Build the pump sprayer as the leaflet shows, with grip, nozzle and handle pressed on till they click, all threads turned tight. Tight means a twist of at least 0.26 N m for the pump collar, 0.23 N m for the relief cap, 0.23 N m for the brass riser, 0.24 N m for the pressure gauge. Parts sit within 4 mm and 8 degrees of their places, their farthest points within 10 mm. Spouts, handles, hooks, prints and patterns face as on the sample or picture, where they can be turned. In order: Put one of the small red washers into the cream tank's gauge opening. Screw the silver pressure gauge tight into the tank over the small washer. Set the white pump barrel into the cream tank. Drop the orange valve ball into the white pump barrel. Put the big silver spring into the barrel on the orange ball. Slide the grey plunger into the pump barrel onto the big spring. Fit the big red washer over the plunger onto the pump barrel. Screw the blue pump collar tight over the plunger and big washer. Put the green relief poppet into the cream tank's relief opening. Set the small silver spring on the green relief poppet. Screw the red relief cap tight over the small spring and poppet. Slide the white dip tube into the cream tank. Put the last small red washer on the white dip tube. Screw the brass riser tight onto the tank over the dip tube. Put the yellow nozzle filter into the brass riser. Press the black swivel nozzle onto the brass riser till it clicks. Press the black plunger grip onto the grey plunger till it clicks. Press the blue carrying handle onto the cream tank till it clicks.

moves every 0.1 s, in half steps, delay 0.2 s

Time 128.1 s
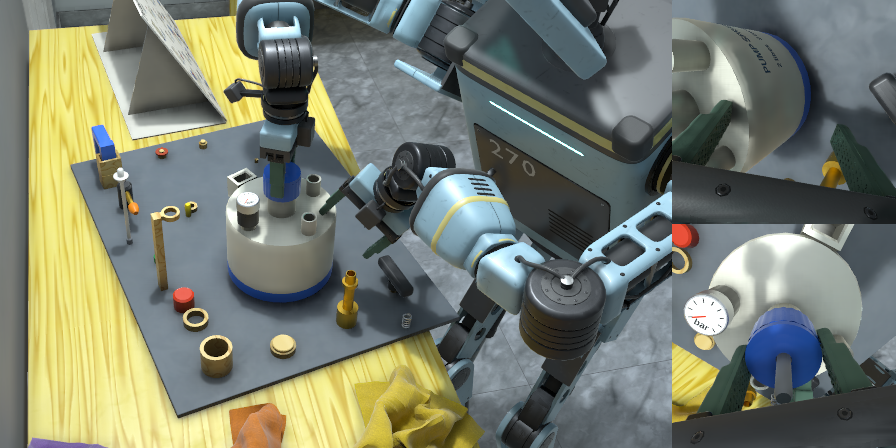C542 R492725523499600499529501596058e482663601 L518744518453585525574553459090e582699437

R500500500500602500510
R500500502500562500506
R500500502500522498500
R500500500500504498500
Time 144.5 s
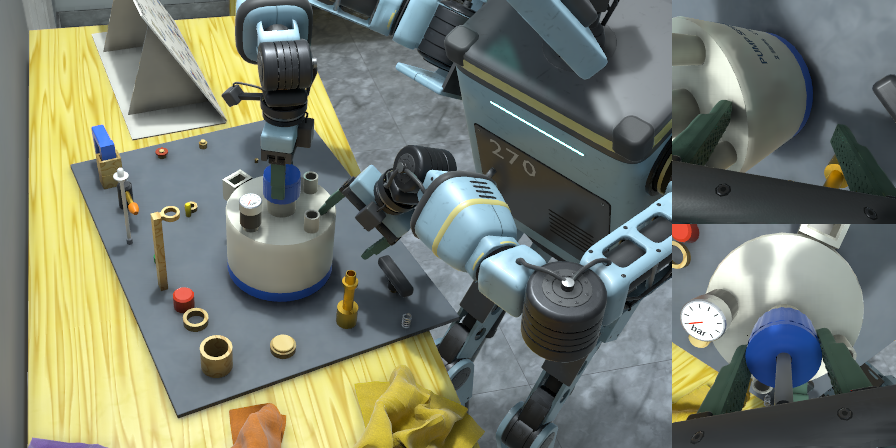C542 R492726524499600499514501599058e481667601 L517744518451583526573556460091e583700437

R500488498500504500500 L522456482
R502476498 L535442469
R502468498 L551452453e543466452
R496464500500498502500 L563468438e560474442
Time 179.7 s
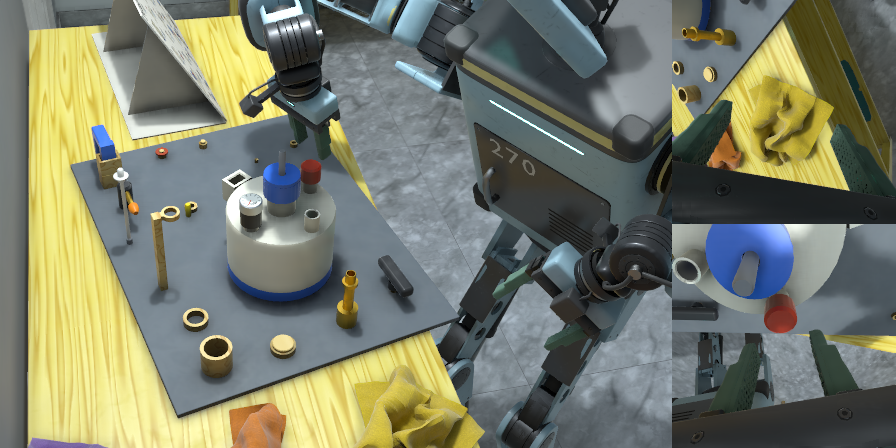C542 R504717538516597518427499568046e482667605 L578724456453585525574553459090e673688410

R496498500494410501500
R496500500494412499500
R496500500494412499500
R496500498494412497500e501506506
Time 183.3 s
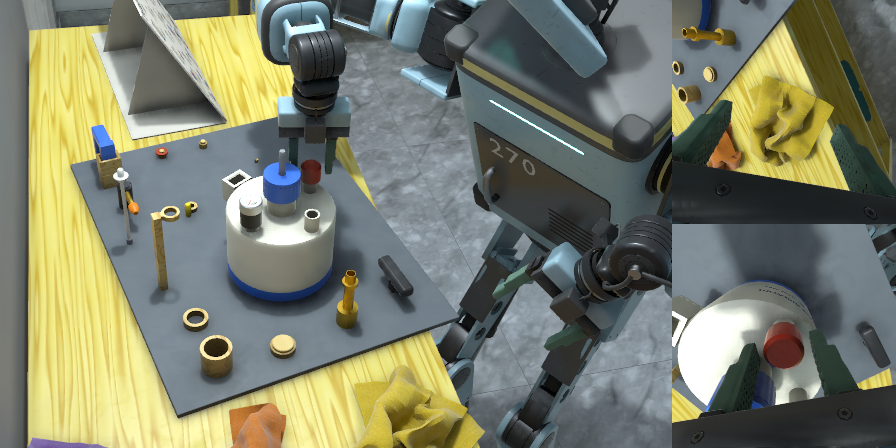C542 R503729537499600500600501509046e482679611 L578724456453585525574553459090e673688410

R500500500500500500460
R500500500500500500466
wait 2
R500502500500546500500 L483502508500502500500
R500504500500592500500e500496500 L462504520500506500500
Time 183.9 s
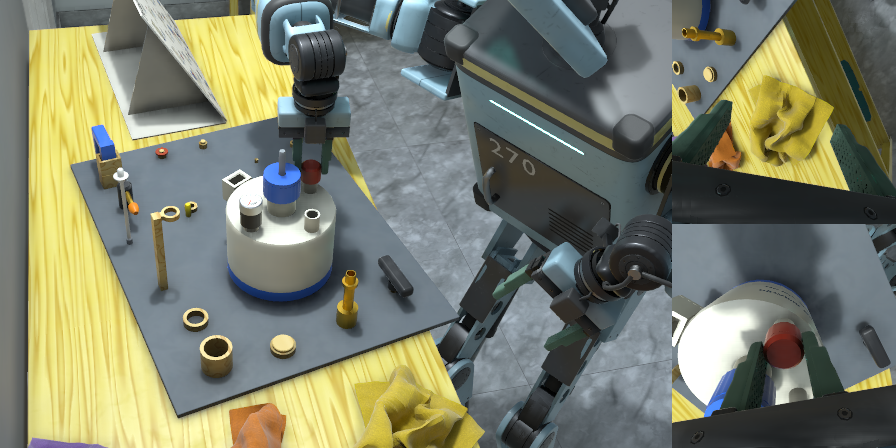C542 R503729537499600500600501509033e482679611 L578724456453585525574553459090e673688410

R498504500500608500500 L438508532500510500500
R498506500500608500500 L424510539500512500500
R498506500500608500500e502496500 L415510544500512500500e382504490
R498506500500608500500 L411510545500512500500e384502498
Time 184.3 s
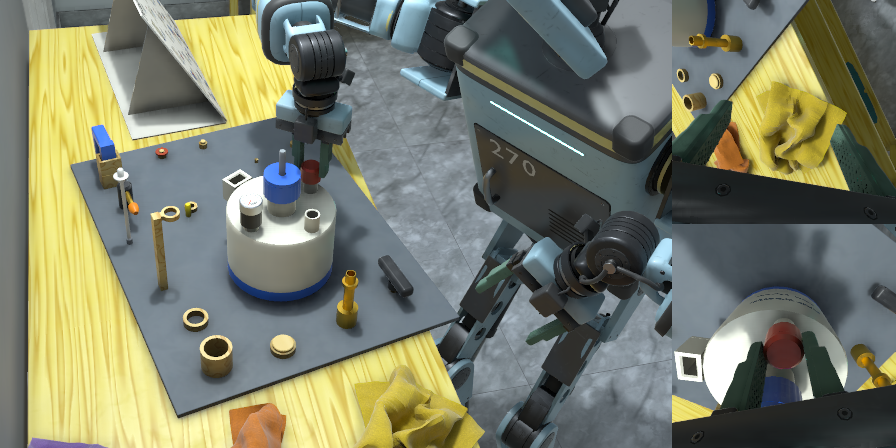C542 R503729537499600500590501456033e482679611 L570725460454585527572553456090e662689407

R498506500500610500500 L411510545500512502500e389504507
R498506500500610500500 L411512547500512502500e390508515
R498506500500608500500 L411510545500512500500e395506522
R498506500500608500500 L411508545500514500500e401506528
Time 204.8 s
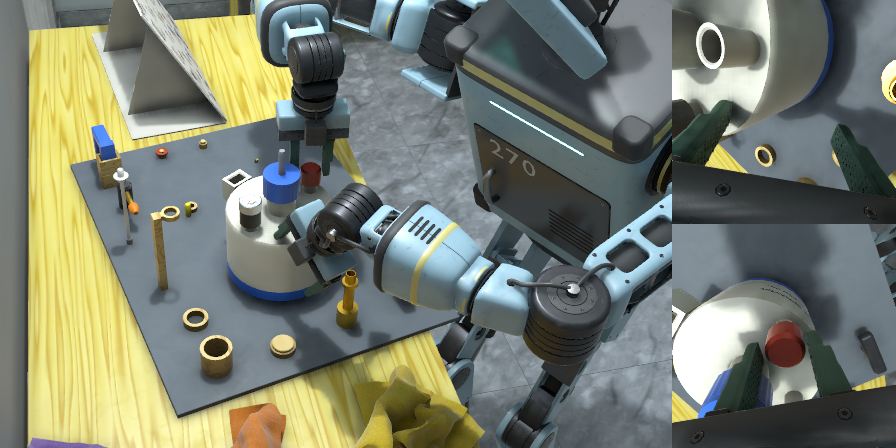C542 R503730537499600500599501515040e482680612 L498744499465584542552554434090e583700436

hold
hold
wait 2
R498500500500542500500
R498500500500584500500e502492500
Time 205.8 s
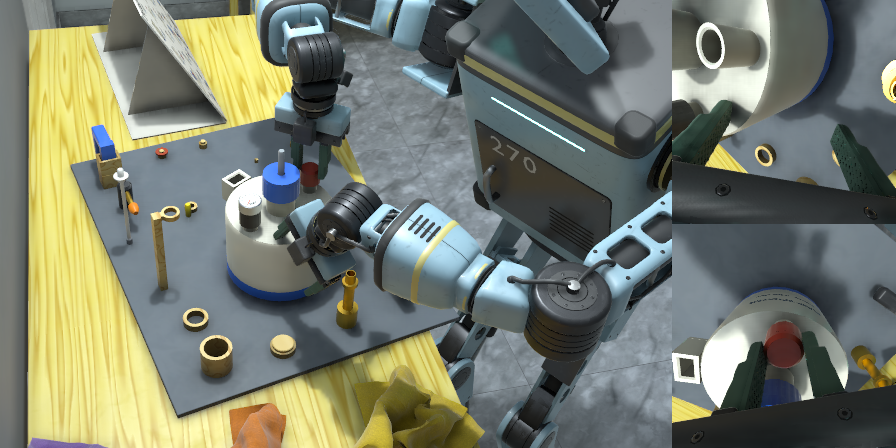C542 R503730537499600500591500458033e482679612 L498744499465584542552554434090e584699437

R500500498500600500500e498492498
R500500498500600500500
R498500498500598500500
R498500500500598500500
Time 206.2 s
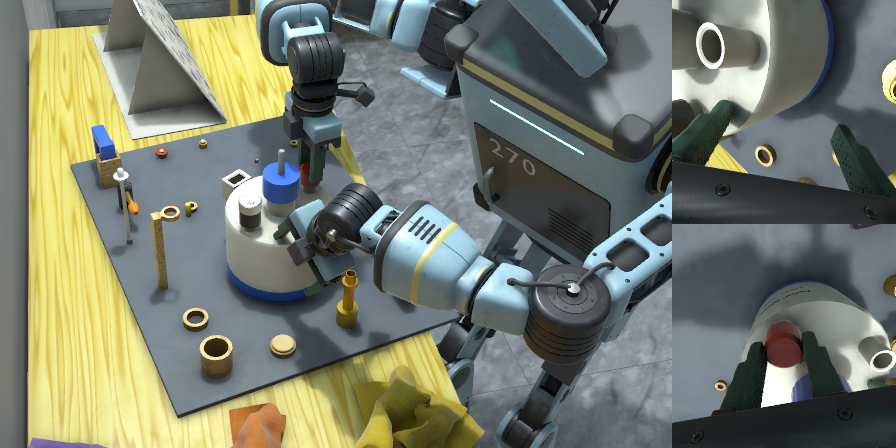C542 R503730537500600500537500407033e482679612 L498744499465584542552555435091e584700436

R498500500500600500500e502494502
R498500500500598500500
R498500498502598500500
R498500498502596500500
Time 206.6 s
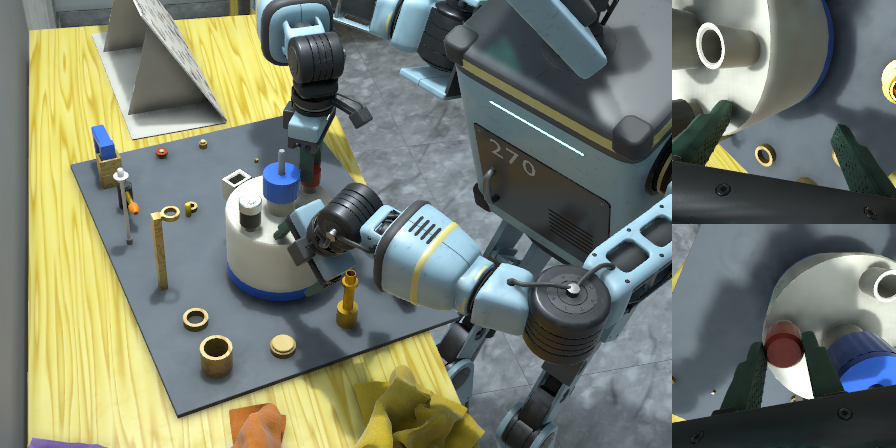C542 R503730537499600499464499407033e482679612 L498744499465584542552554434090e583700436

R498500498500580500500e498492500
R498500500500562500500
R498500498500554500500
R498500498500552500500
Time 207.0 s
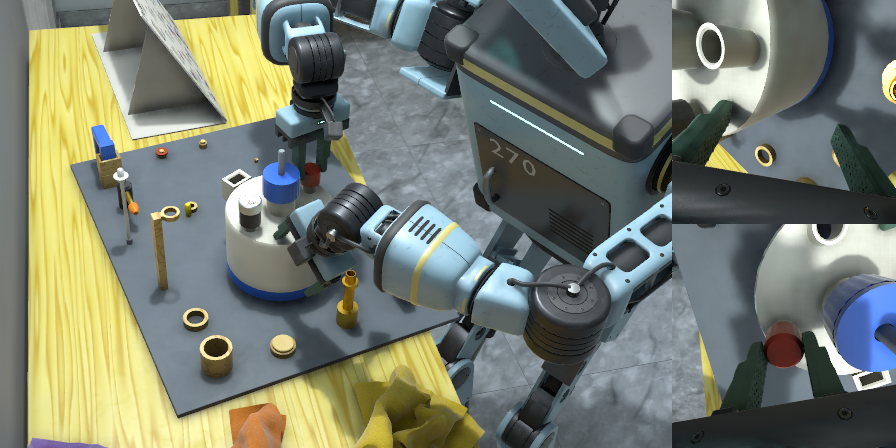C542 R503730537499600499415499447033e482678612 L498744499465584542552555435091e584700436

R498500498500552500500
R498500498500552498500
R498500498500554498500
R498500498500552500500
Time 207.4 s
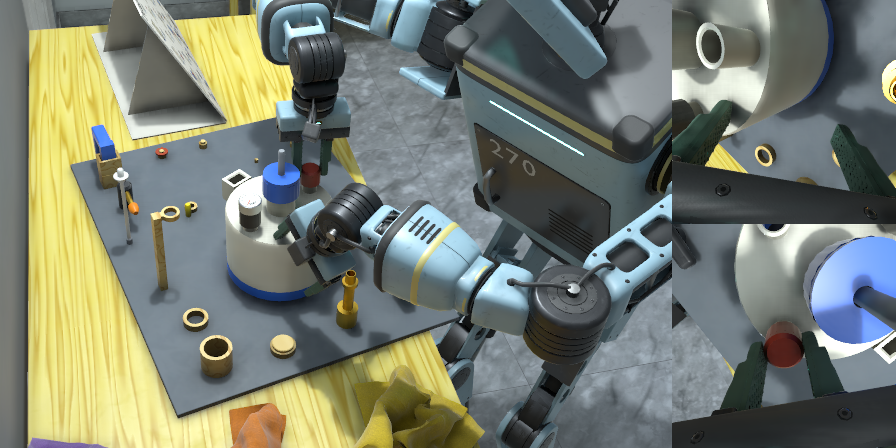C542 R503730537499600500401499485033e482678612 L498744499465584542552554435091e583700436

R498500498500552500500e498492500
R498500498500552498500
R498500498500552498500
R498500498500552500500
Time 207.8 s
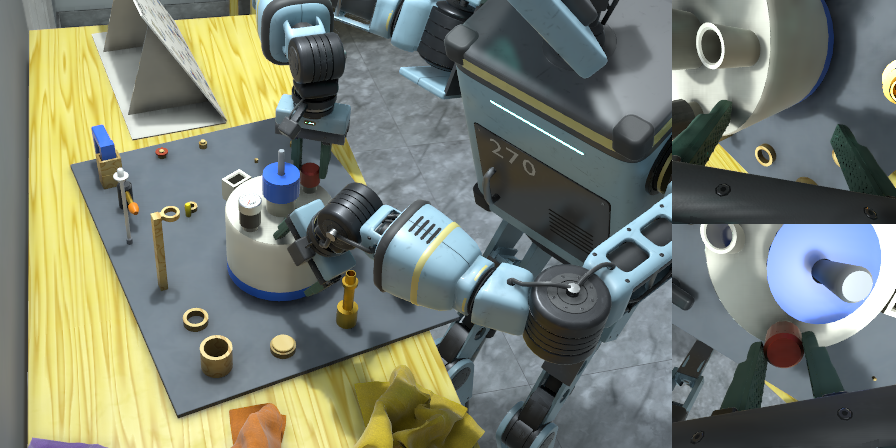C542 R503730537499600500403499525033e482678612 L498744499465584542553554435090e583700436

R498500498500554500500
R498500498498552500500
R498500498498552500500
R498500498500552500500e498496500
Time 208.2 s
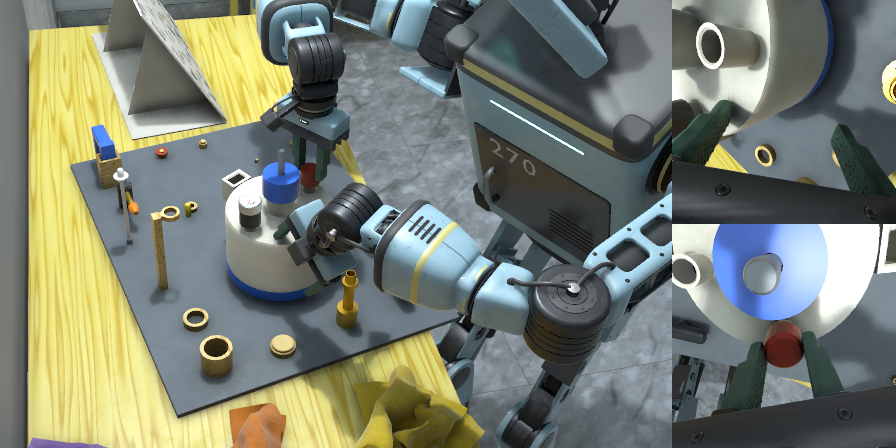C542 R503730537499600500421499561033e482677612 L498744499465584542552554435091e583700436

R498500498500552500500
R498500498500552500500
R498500498500552500500
R498500498500552500500e500496500
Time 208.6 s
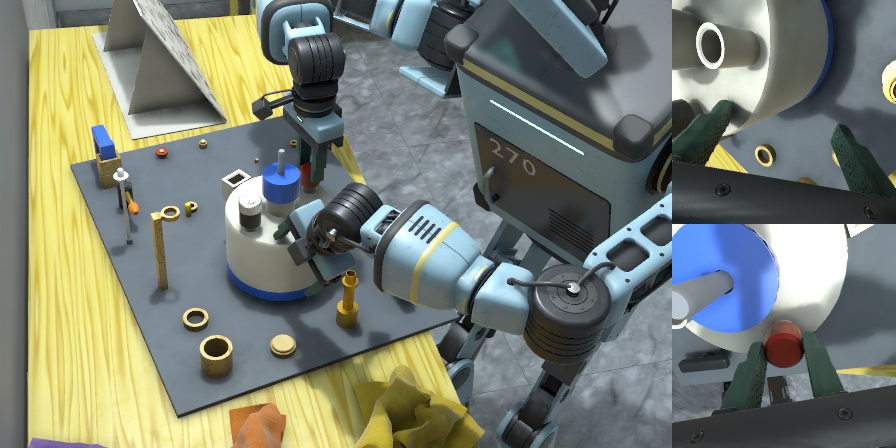C542 R503730537499600500451500587033e482677612 L498744499465584542552554435090e583700436

R498500498500552500500
R498500498500554500500
R498500498500554500500
R498500500500496500500 L498500500500500500500
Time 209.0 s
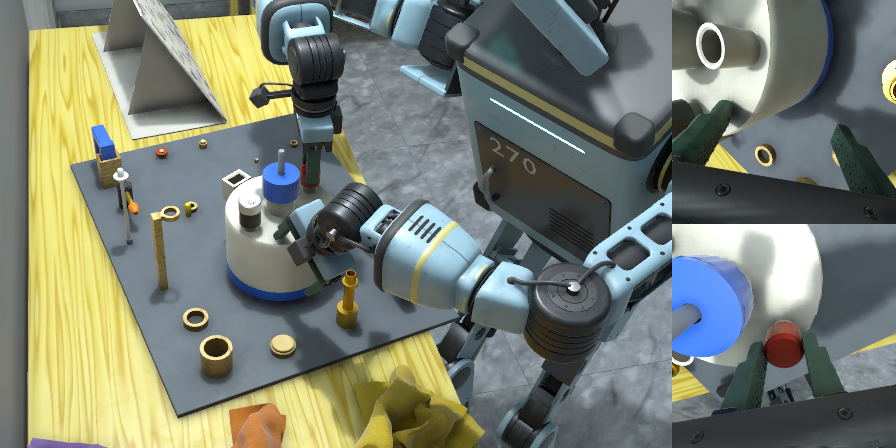C542 R503730537500600500488500599033e482677612 L498744499465584542552554435091e584700436

hold
hold
hold
hold
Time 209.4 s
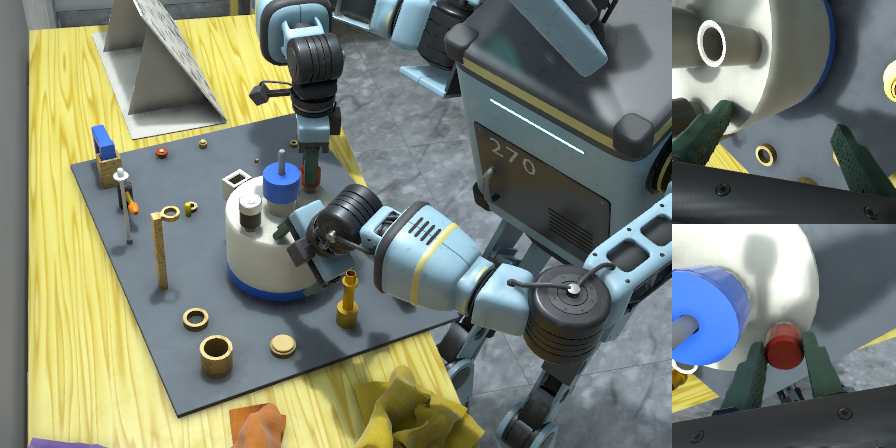C542 R502730537500600500492500600032e482678612 L498744499465584542552555435090e584700436

R502500500500504500500 L502506500498500498500
R502500500500510500500 L504510500496502498500
R500500500500510500500 L504512500
hold
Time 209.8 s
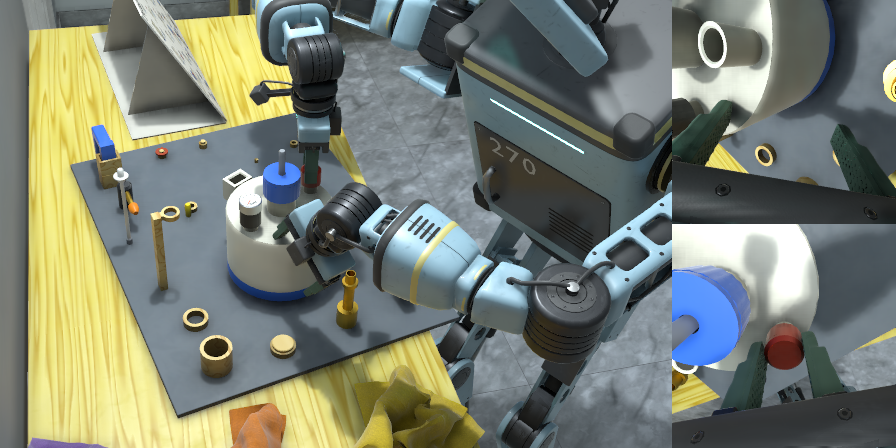C542 R503730537500600500494500600032e482678612 L498744499465584542553554434091e583700436

hold
R500500500500510500500
R500500500500518500500
R500500500500516500500
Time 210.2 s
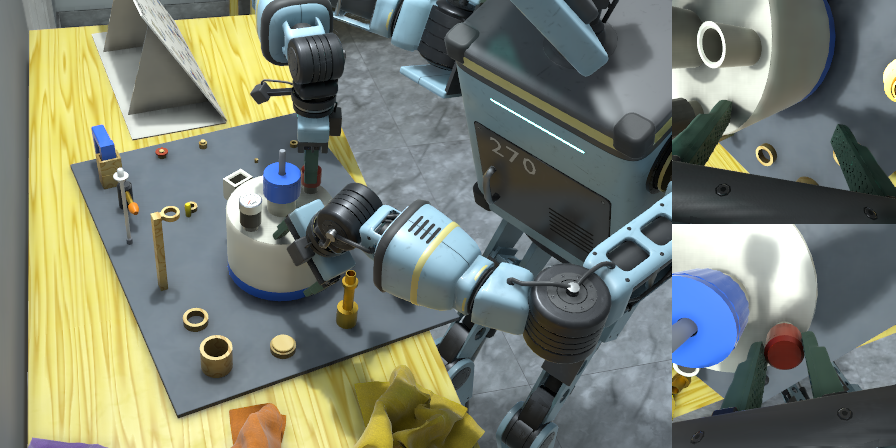C542 R503730537500600500497500600032e482678612 L498744499465584542552555434091e584700436

hold
hold
R498500500500502500510 L506492497
R498498500500502500508 L513472489
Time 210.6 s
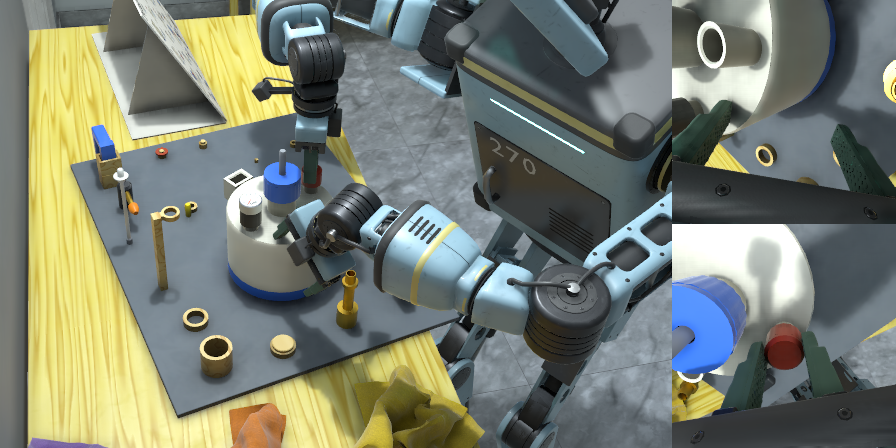C542 R503730537500600500505500600032e482678612 L498744499465584542552555434091e584700436

R498486500 L523448472498500498500
R500474500 L538440458
R502460498 L556450439e554472445
R500448500 L570470429e571482437
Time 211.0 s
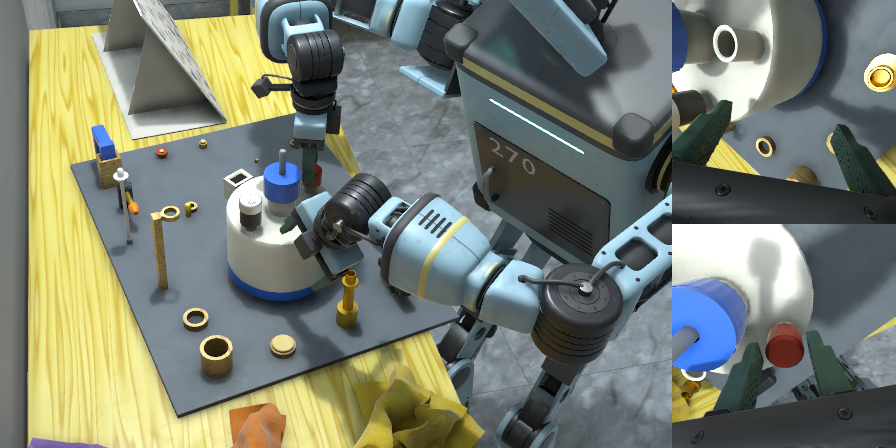C542 R502728537500600500506500600040e482677612 L502737495466585541553553434090e586697433

R490430499e504470498 L572480421e581492438
R474418497500498500488 L574486421e584500444
R448424497 L574488423e587500451
R426446499502498498500 L572490423e587500459
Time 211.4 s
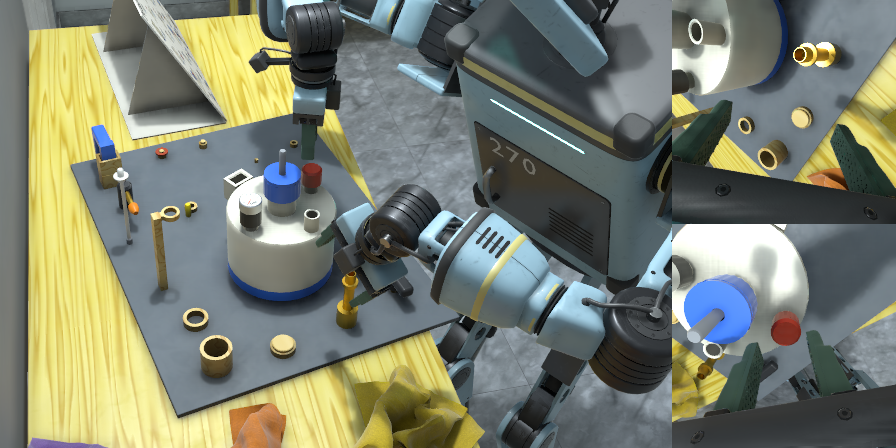C542 R501715537499600500506500600040e483673612 L517729479466585541553553434090e600693420

R408470499500496500500 L572486421e590498463
R400492496500496502500 L572486423e587498471
R398508498502496502500 L572486425e587498477
R398518498 L568488426e584496482
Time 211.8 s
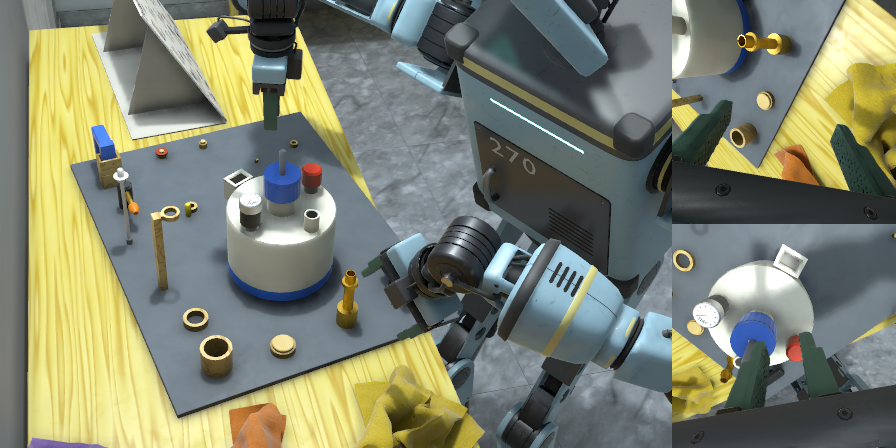C542 R484704536500600499503501600028e484670612 L533727462466585541553553434090e620692411

R398528498500496500500 L554492441e565496491
R400530496 L536492461
R400534498500496502500 L518496482
R400538498 L505502494
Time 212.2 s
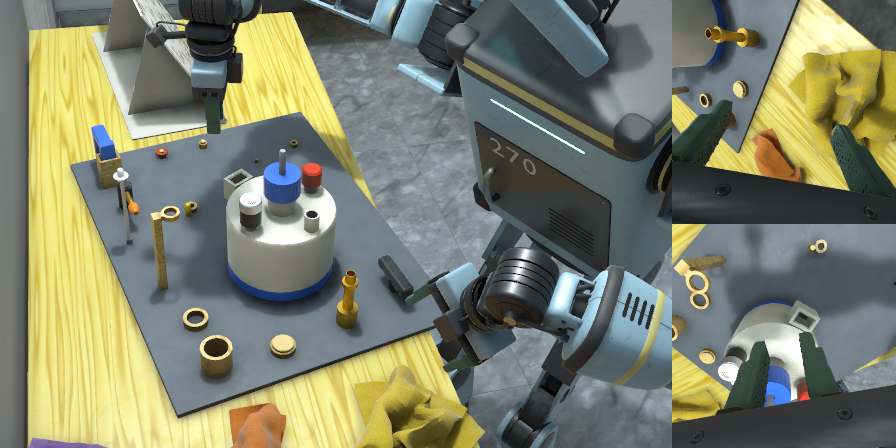C542 R462708535501600500500500600028e482672609 L547724447466585540553553433090e638692407

R400540498500496502500
R402542496
R408544497500496504500 L500500500
R416546498
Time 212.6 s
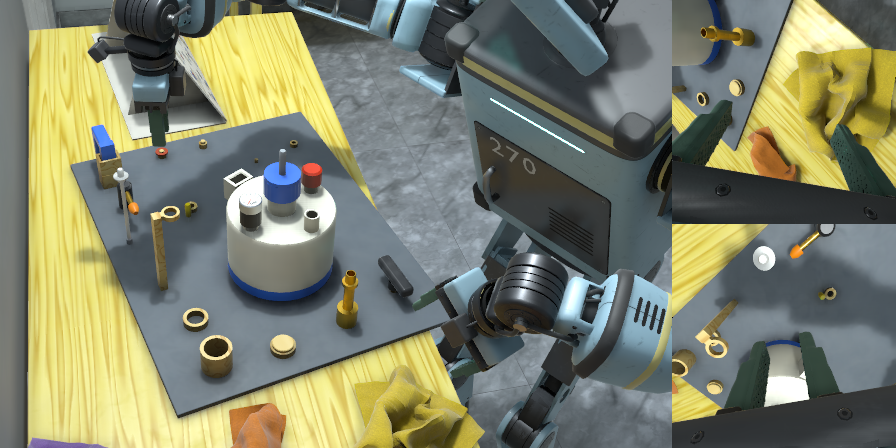C542 R440715535501600500498500600028e480674602 L548724446466585540553553433090e641692407

R442544498
R468540499502498502500
R486526501
R496508500500500502500
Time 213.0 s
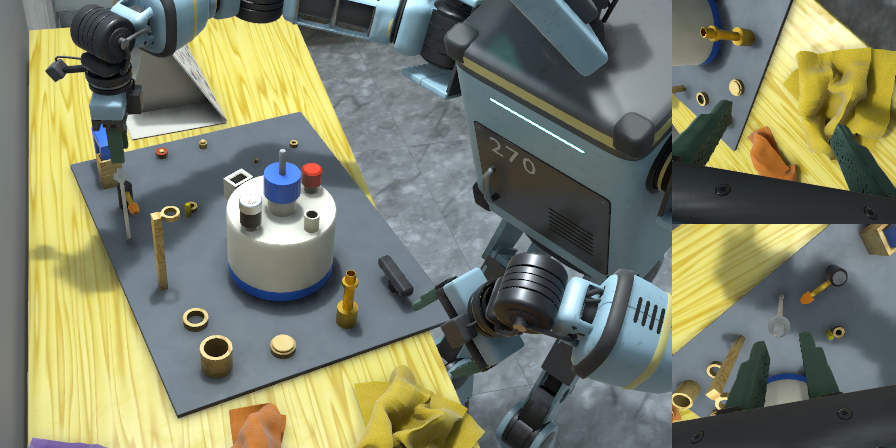C542 R425725534500600500496500600028e477676592 L548724446466585540553553433090e641692407

hold
hold
R500502500
hold
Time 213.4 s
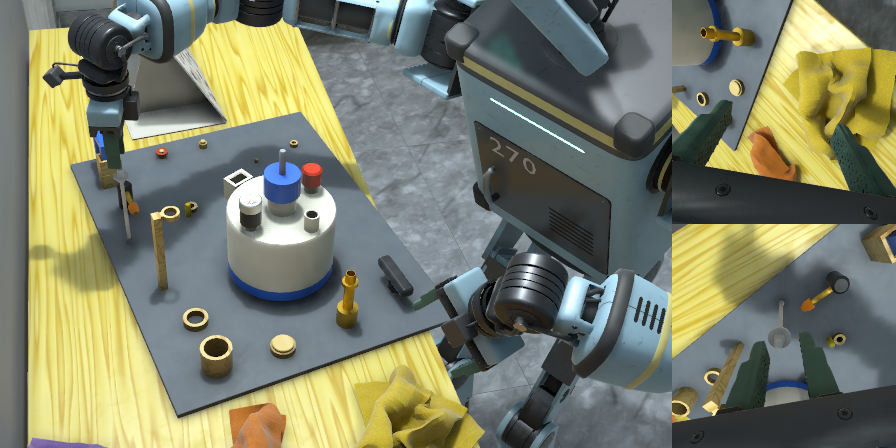C542 R424727534499600500496500600028e477677591 L548724446466585540553553433090e641692407

R502502500
hold
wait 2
R505514494e498514500 Le494510497
R509526489500498500500
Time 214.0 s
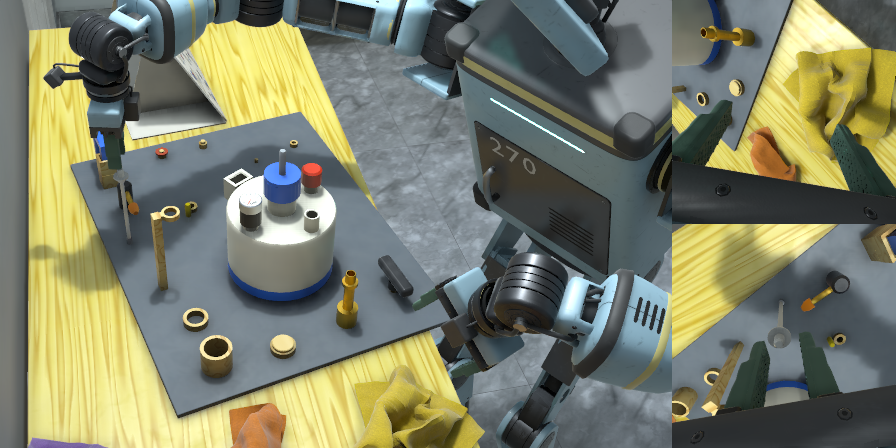C542 R424727534499600500496500600028e477678591 L548724446466585540553553433090e641692407

R507528493
R500518496 L498494500500500500500
R500516500 L500502500
R500506500
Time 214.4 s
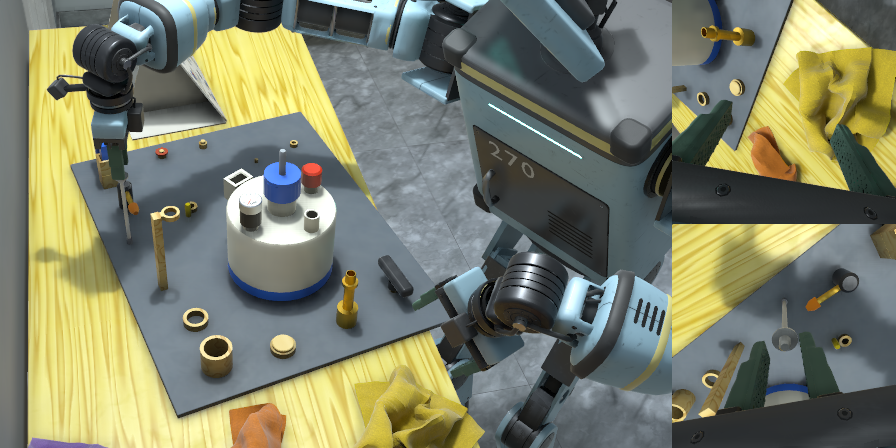C542 R426731533499600500495500600028e477680592 L548724446466585540553553433090e640693406

R500500500
R500500500500500500478
hold
hold
hold
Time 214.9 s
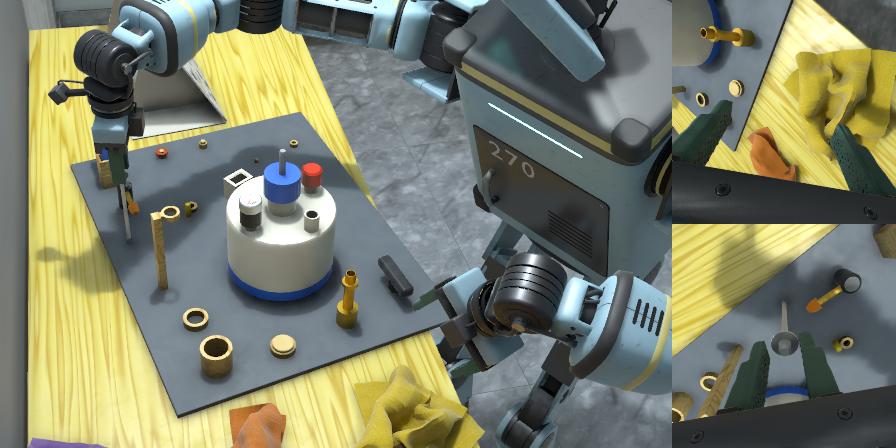C542 R426733533499600500495500600028e477681592 L548724446467585541553553433090e640693406

hold
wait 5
R500498500
hold
hold
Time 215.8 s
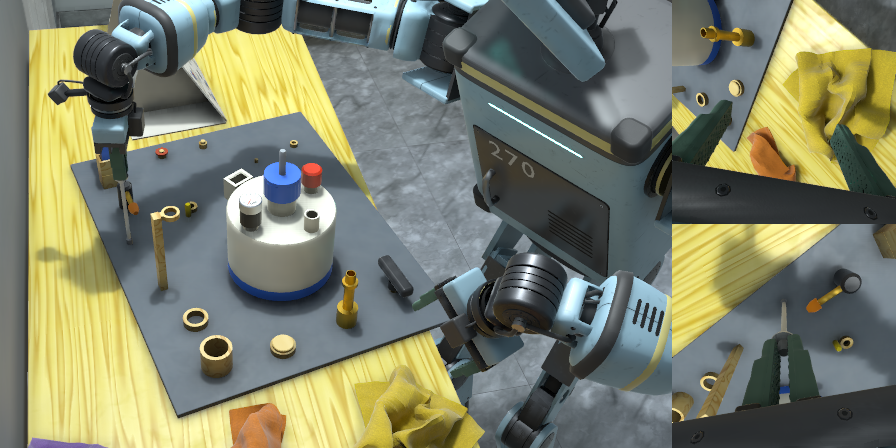C542 R426733533499600500495500600009e476681592 L548724446467585541553553433090e640693406

hold
R500494500
R500484500
R506460499
R515438495
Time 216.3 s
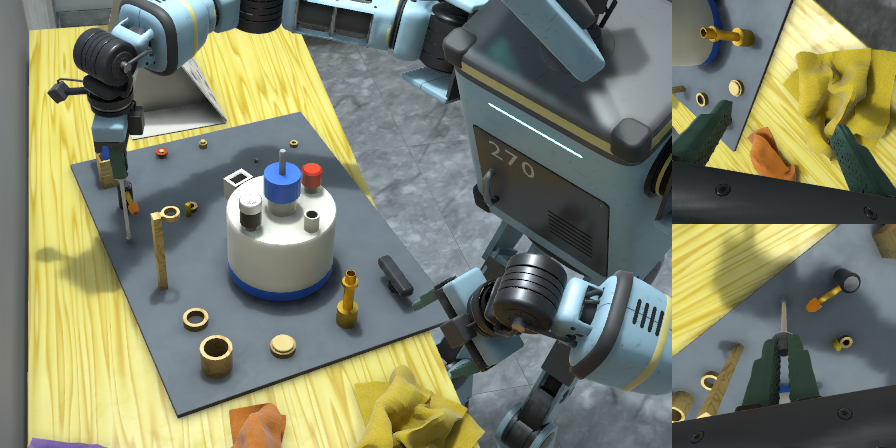C542 R426732533499600500495500600009e477681592 L548724446467585541553553433090e640693406

R529420491500498500500
R545416489
R558418486500496498500
R566424483500496498500
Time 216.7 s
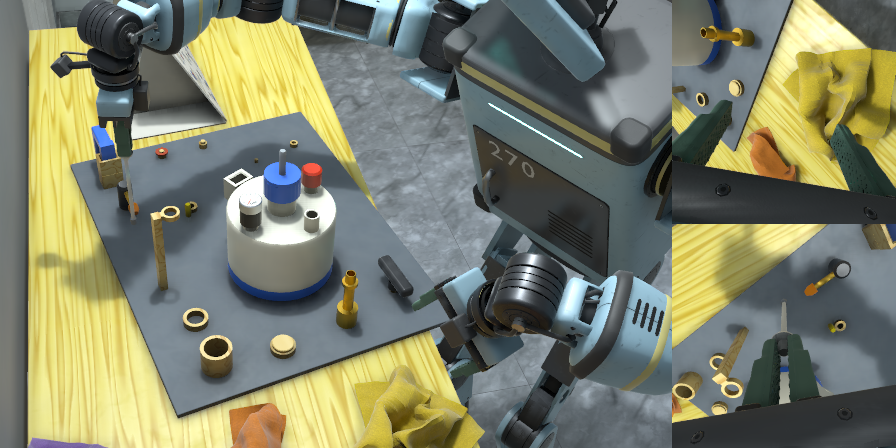C542 R430717531499600500494500600009e477676592 L548724446467585541553553433090e640693406

R572428481500496500500
R574434479500496500500e508468503
R578438480500496498500e508466499
R583440478500496498500e512458499
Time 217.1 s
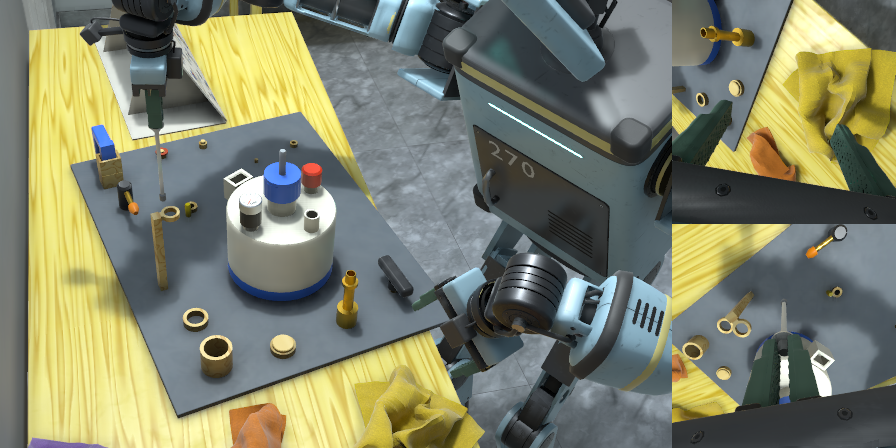C542 R445701528499600500491500600009e478671594 L548724446467585541553553433090e640693406

R583444478500494500500e512460497
R583446478500494500500e509468491
R585448476500496498500e508470483
R587452477500496498500e510468481
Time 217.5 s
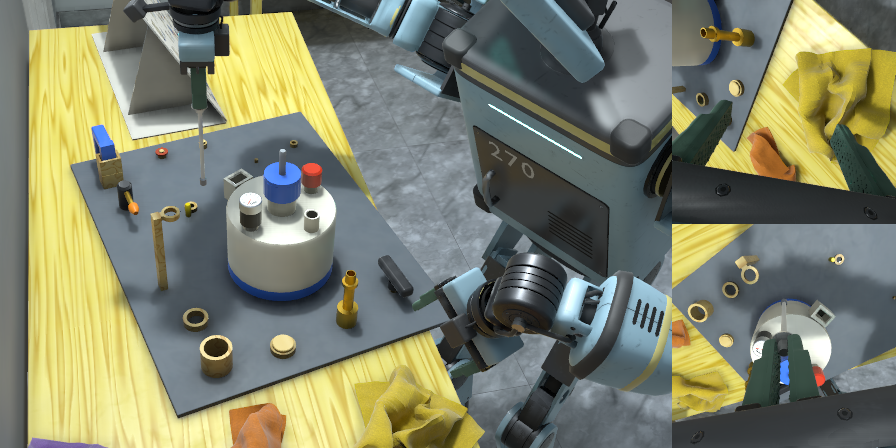C542 R463688523499600500487500599009e481662594 L548724446467585541553553433090e640693406

R589458477500494498500
R591462477500494500500
R595476475500494500500
R593496475500496498500
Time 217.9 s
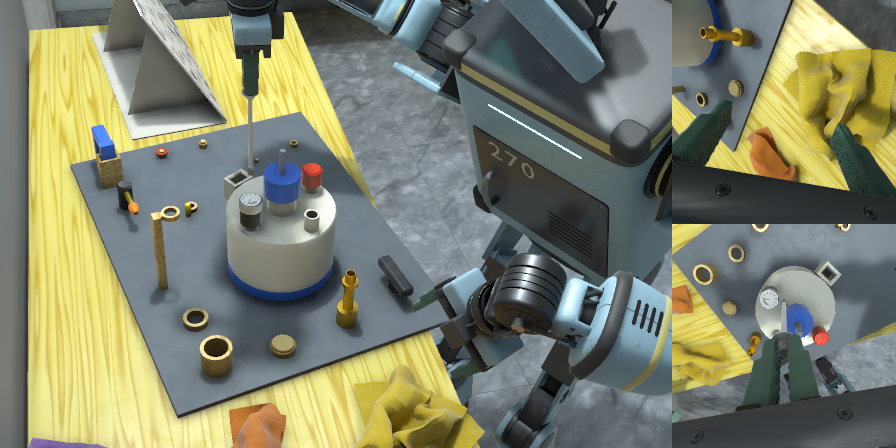C542 R483678518499600500484500599009e483655590 L548724446467585541553553433090e640693406

R578528480500496498500
R558556486e495508493
R531562491e494512501
R510548497
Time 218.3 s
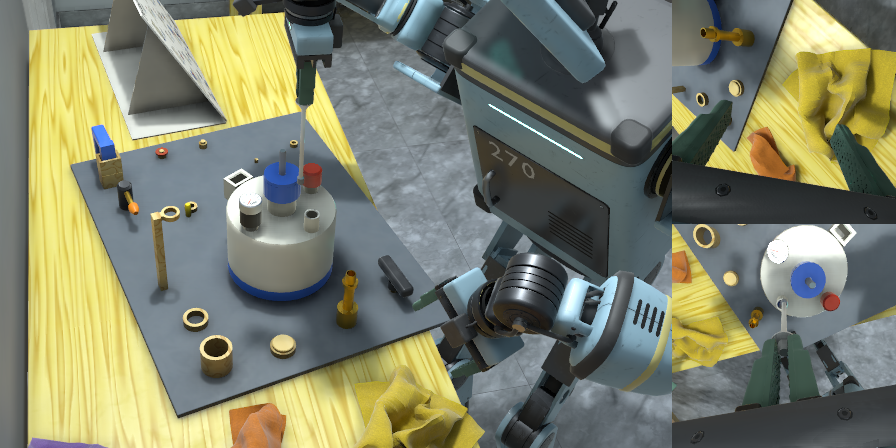C542 R502680514499600500480500598009e484651585 L548724446467585541553553433090e640693406

R502526500
R500508500498498500500
hold
hold
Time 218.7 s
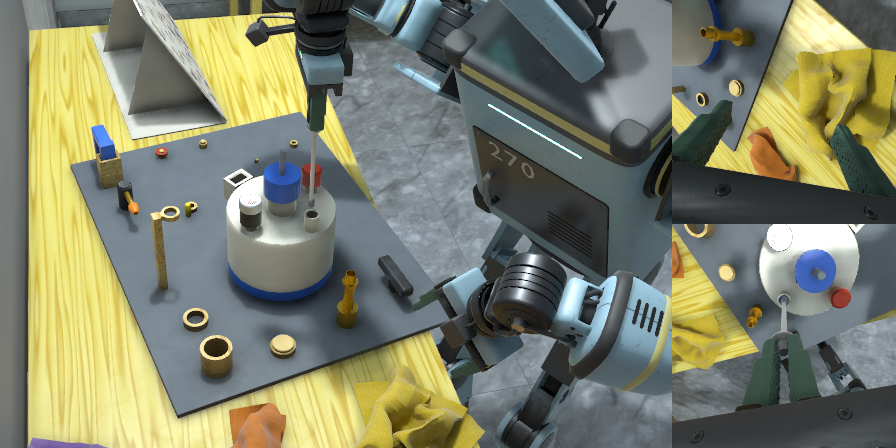C542 R504689513499600500480500598009e483654585 L548724446467585541553553433090e640693406

R500502500
R502506500
R502508500502500498500
R502508500
R500510500
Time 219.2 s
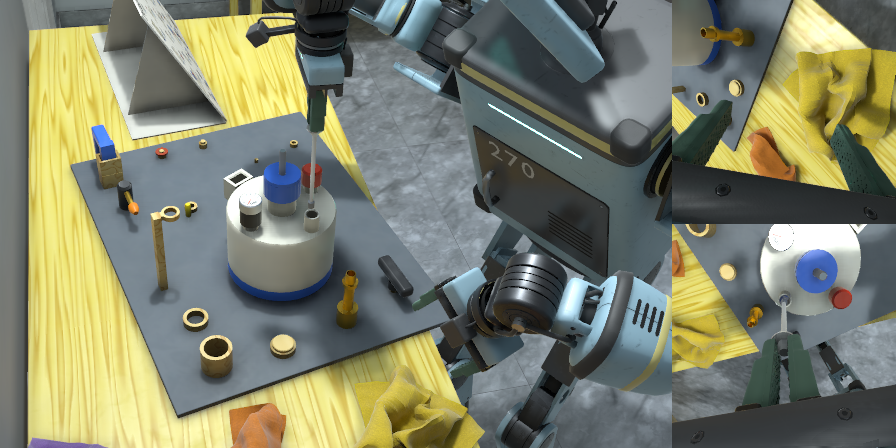C542 R504689513499600499479501598009e483654585 L548724446467585541553553433090e640693406

R500510500
R500510500
R500510500
R500510500
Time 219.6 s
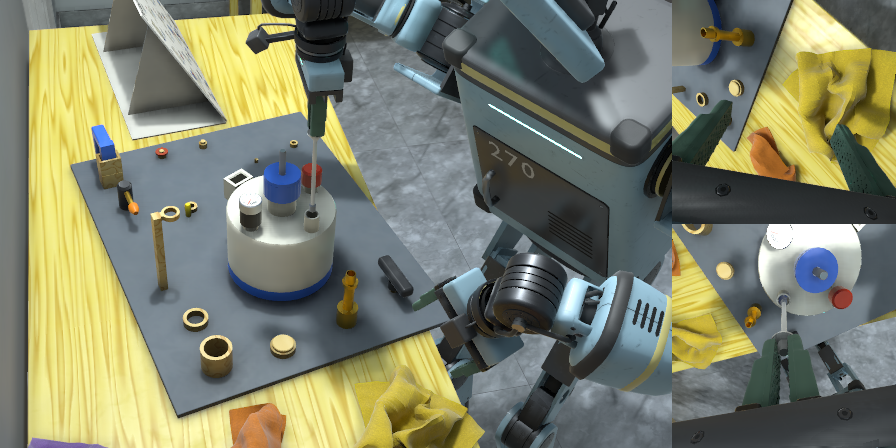C542 R505691513500600500479500598009e483655585 L548724446467585541553553433090e640693406

R500508500
R500506500
hold
hold
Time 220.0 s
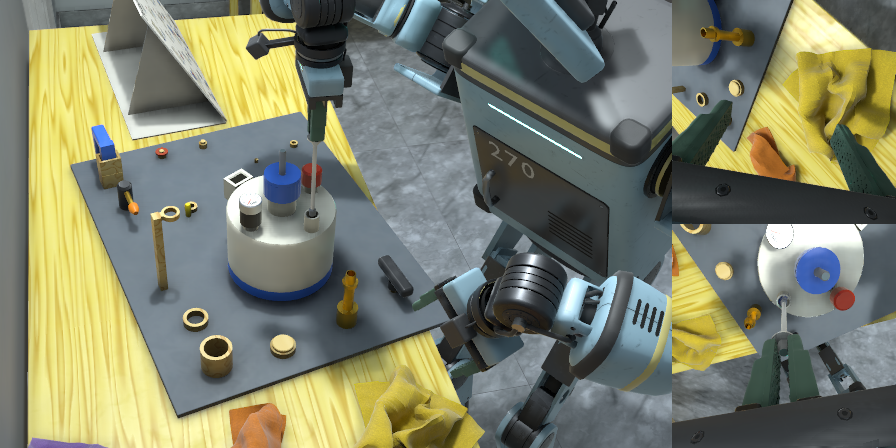C542 R505693513500600500479500598009e482656585 L548724446467585541553553433090e640693406

hold
R500518500
R500536500
R500554500
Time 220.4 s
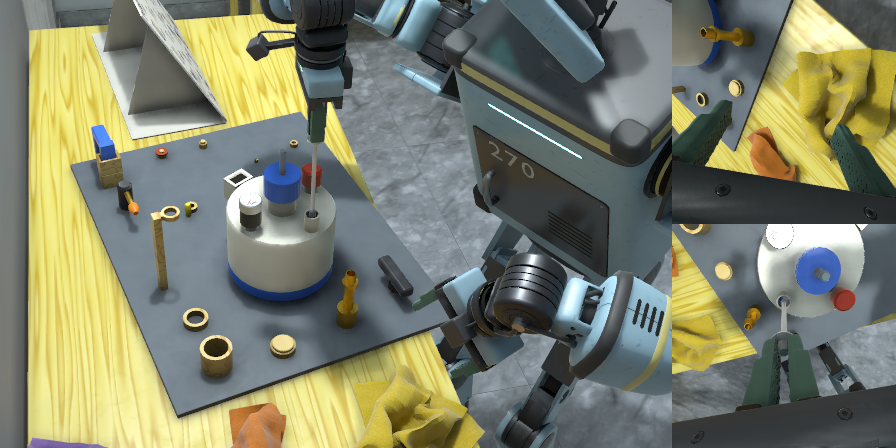C542 R505694513500600500479500598009e482656585 L548724446467585541553553433090e640693406

R500566500
R500572500
R500572500e492526503
R500572500e492526503
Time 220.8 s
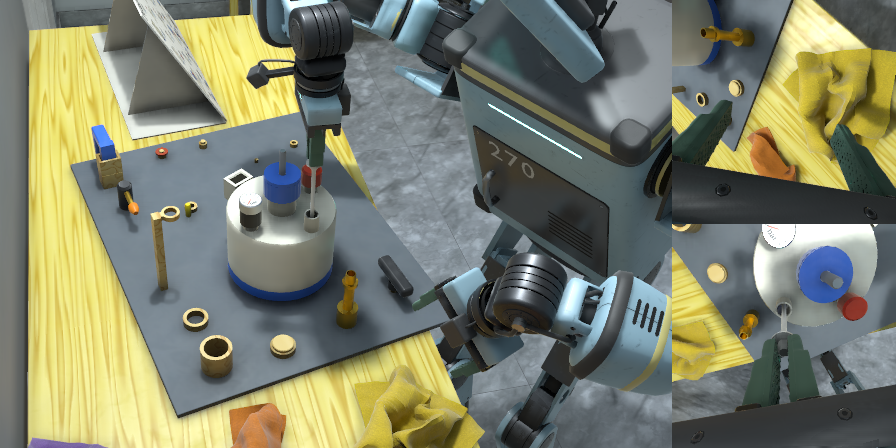C542 R505707513500600500480500598009e480661586 L548724446467585541553553433090e640693406

R502570500e492526501
R500560500
R500548500
R500530500
